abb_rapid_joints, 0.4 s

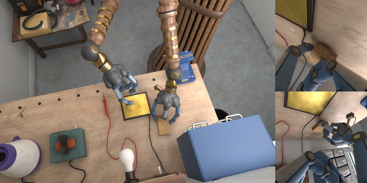R joints 24 33 -47 69 68 -76 -102, 745 7 215, 2 73 -68, -46 61 64, 0, tips 0 34 118, 53 0 179, 0 -3 154, -53 0 179. L joints -51 64 136 77 5 -19 -92, 730 188 38, 60 22 -77, -73 -25 -64, 0, tips 0 -33 117, 42 2 187, 0 6 153, -40 0 185. Torso joints 695. Camera 991 217 1047, -30 -22 -93, -54 84 -3
T_ROB_R: MoveAbsJ [23.5,33.1,-47.0,68.5,68.0,-76.3,-102.2], vmax, fine, tool0;
T_ROB_R: g_MoveTo 0.0;
T_ROB_R: Set_thumb [0.0,34.1,117.8];
T_ROB_R: Set_index [52.6,0.0,178.9];
T_ROB_R: Set_middle [0.0,-3.0,154.3];
T_ROB_R: Set_ring [-52.6,0.0,178.9];
T_ROB_L: MoveAbsJ [-51.4,64.2,136.3,77.1,4.8,-18.6,-91.9], vmax, fine, tool0;
T_ROB_L: g_MoveTo 0.0;
T_ROB_L: Set_thumb [0.0,-33.3,116.8];
T_ROB_L: Set_index [42.3,1.8,186.9];
T_ROB_L: Set_middle [0.0,6.3,152.6];
T_ROB_L: Set_ring [-40.4,-0.1,185.5];
Set_torso [695.1];

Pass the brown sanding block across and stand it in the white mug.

T_ROB_R: MoveAbsJ [23.6,33.0,-47.1,68.7,67.9,-76.3,-102.2], vmax, fine, tool0;
T_ROB_R: Set_thumb [0.0,34.1,121.3];
T_ROB_R: Set_index [52.3,0.0,178.8];
T_ROB_R: Set_middle [0.0,-9.7,148.5];
T_ROB_R: Set_ring [-52.3,0.0,178.8];
T_ROB_L: MoveAbsJ [-50.8,69.8,136.7,85.2,-5.9,-26.7,-94.9], vmax, fine, tool0;
T_ROB_L: g_MoveTo 0.6;
T_ROB_L: Set_thumb [0.0,-33.9,120.9];
T_ROB_L: Set_index [36.7,1.5,185.7];
T_ROB_L: Set_middle [0.7,14.2,146.1];
T_ROB_L: Set_ring [-32.9,-0.1,184.0];
